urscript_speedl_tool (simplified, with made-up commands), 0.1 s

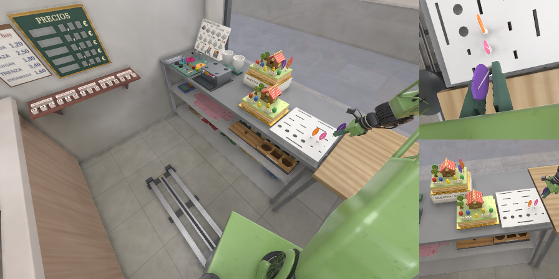R 684 654 548, -27 91 31, 76 0 66, 11. Camera 761, 0 79 62, 100 0 0

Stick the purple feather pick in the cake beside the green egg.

speedl(in_tool([0.186, 0.012, 0.012, 0.00, 0.00, 0.00]), a=5)
rq_move(234)
